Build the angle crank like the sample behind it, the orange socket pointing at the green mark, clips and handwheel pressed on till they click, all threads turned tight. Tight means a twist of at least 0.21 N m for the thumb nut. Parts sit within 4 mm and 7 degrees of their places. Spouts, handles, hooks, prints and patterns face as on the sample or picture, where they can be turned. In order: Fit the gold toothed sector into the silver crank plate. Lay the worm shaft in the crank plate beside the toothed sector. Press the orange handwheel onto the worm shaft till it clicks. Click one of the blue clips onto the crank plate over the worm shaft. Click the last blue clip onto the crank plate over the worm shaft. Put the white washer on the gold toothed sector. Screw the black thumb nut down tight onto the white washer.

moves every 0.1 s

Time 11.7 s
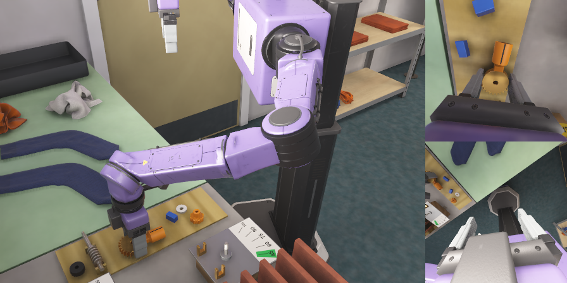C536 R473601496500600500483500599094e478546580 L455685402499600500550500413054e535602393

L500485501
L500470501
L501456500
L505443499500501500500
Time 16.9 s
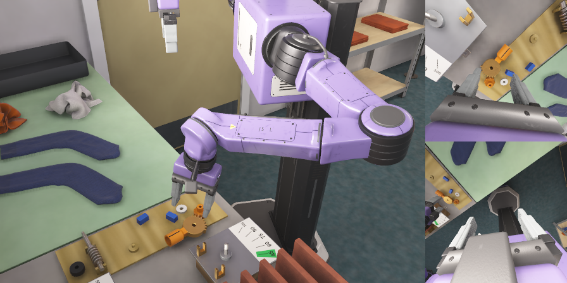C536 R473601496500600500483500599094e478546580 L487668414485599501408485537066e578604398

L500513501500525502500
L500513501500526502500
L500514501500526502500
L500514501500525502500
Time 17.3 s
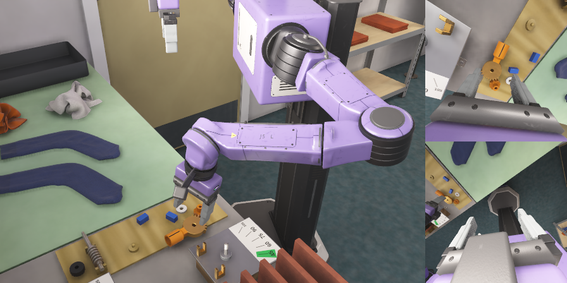C536 R473601496500600500483500599094e478546580 L487672415484598506423484561066e578605398

L500512501500523502500
L500510501499519502500
hold
L500503501500507501500
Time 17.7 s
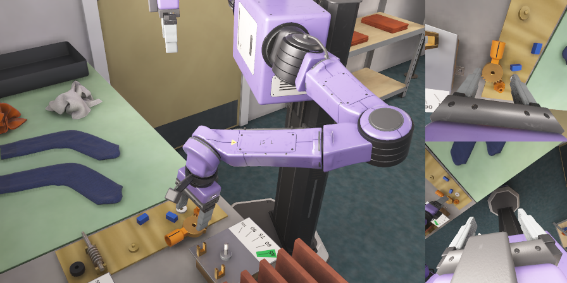C536 R473601496500600500483500599094e478546580 L487675415483598508436483575066e578606398

hold
L500500500500501500500
hold
L500500500
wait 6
L500500500
hold
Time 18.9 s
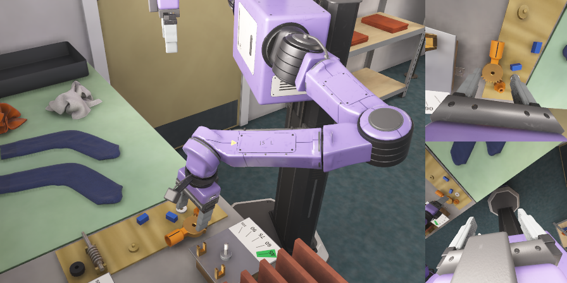C536 R473601496500600500483500599094e478546580 L487676415483598509437483576066e578606398

hold
L500507499
L500513499501500500500
L501520499
L501523499501499499500
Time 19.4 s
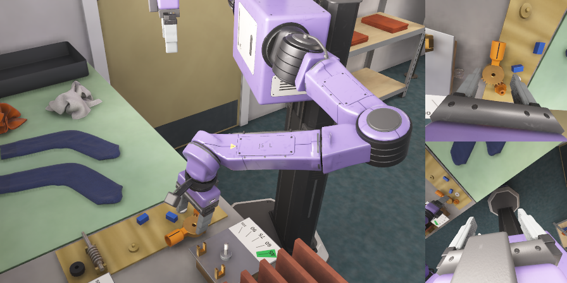C536 R473601496500600500483500599094e478546580 L487679415483598509437482576066e577605398

L501522499
L501520500
L500513500
hold
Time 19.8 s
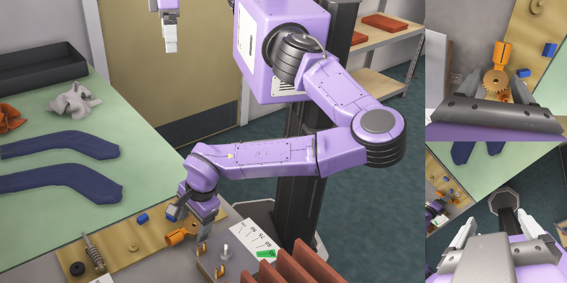C536 R473601496500600500483500599094e478546580 L488685414484598510436482575066e575605397

hold
L500501500500500501460
L500500500500500501460
L500500500500500500460
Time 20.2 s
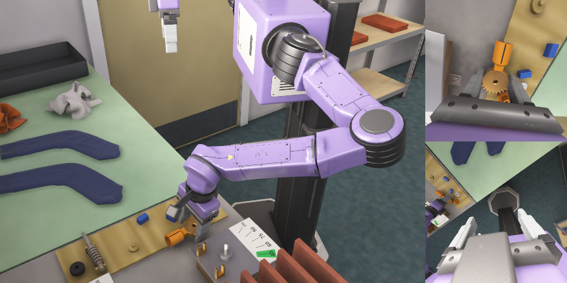C536 R473601496500600500483500599094e478546580 L487686414484598510437482575053e575605397

L500500501500500500490
L500500500500500500490
L500500500500500500490
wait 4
L500493501
L500484501
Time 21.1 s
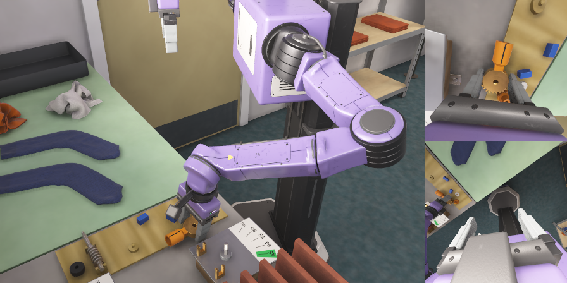C536 R473601496500600500483500599094e478546580 L488685414484598510436482575054e575605397

L500467501
L500452500500499500500
L502445497500495500500
L504447495501489499500
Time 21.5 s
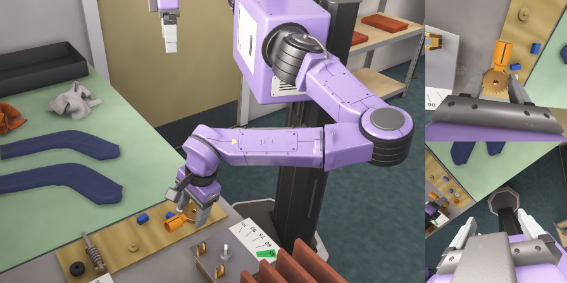C536 R473601496500600500483500599094e478546580 L488672414484598509434482573054e579606398

L505457492501482499500
L506468490501478498500
L507478489501475498500
L508485489501474498500
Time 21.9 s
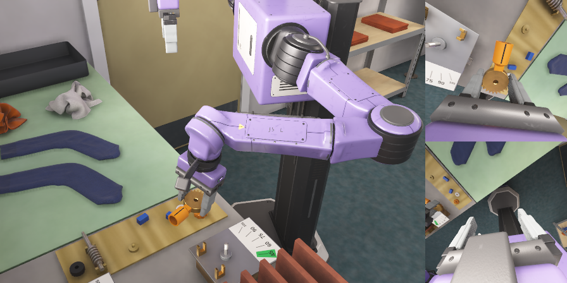C536 R473601496500600500483500599094e478546580 L490662411484598507419483556054e582605400

L508489489502473498500
L508491488502474498500
L508493488502474498500
L508494488501474498500
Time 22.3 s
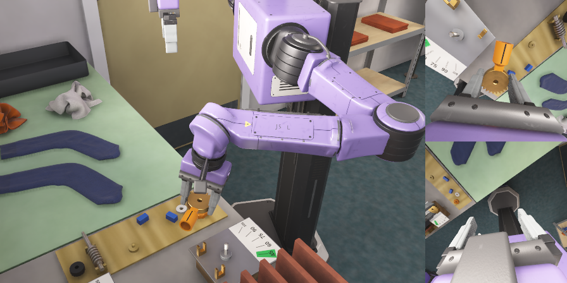C536 R473601496500600500483500599094e478546580 L492659407484599504406484530054e585605401

L508495489501474498500
L508496489501474498500
L508497489501474498500
L508498488501473498500
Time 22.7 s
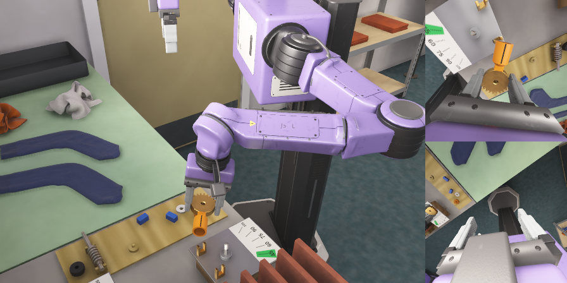C536 R473601496500600500483500599094e478546580 L495658404486599501401485502054e586604402

L508499488501473498500
L508499489501474498500
L509499489501474498500
L509499489501474498500
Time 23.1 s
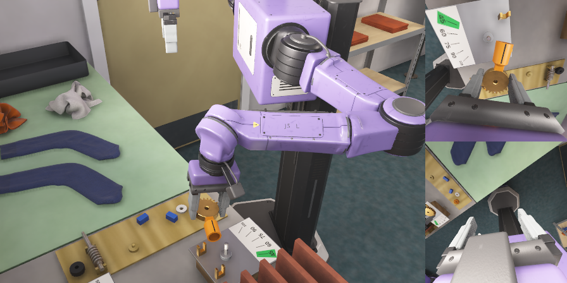C536 R473601496500600500483500599094e478546580 L497658400488599499404488474054e588603402

L509499489501474498500
L509499489501474498500
L508499489502474498500
L508499489502474498500
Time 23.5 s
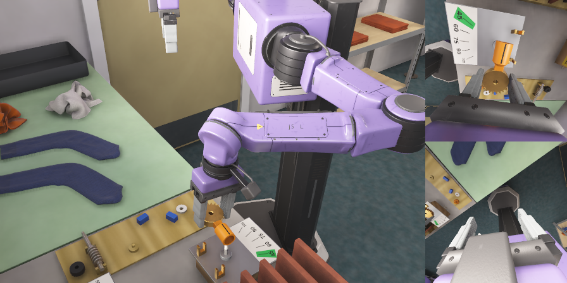C536 R473601496500600500483500599094e478546580 L500658396490599498415490448054e589602403

L508499489502474498500
L508499489501474498500
L509499489501474498500
L509499489501474498500
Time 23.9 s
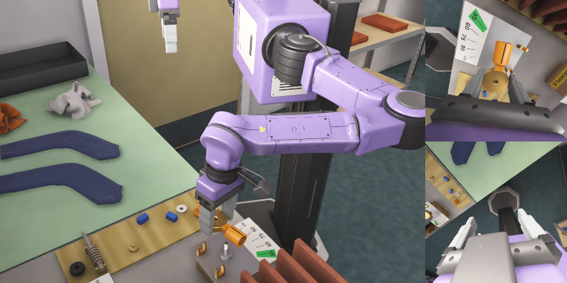C536 R473601496500600500483500599094e478546580 L502658393493600497433493426054e589600403

L509499489501474498500
L508498489501474498500
L508499490501474498500
L508499490502474498500
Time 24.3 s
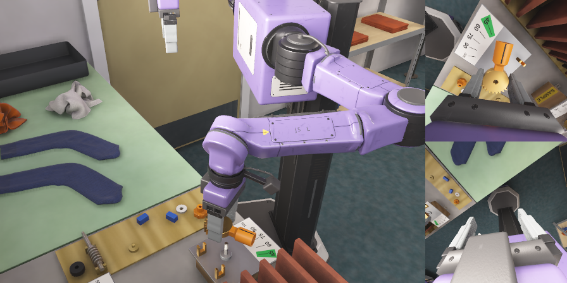C536 R473601496500600500483500599094e478546580 L505658389496600497457495410054e590599404

L508500490502473498500
L508500490502473498500
L508501491501474498500
L507503491501474498500
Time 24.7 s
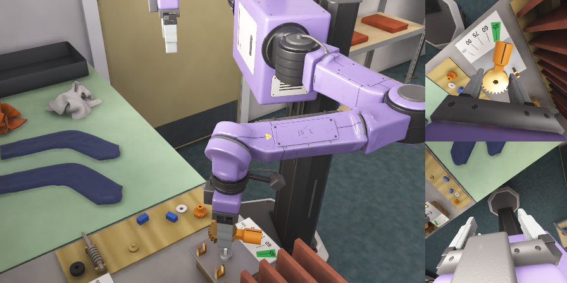C536 R473601496500600500483500599094e478546580 L507659386499600498485498401054e590597404

L506506494501477498500
L503508496501481499500
L502507498501487499500
hold
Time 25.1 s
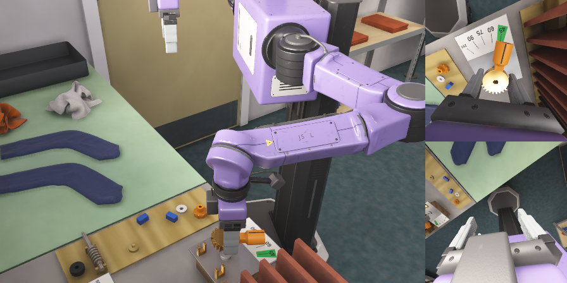C536 R473601496500600500483500599094e478546580 L508661385500600499505499400054e590596403

hold
hold
L500499501
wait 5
L500502501500499501500
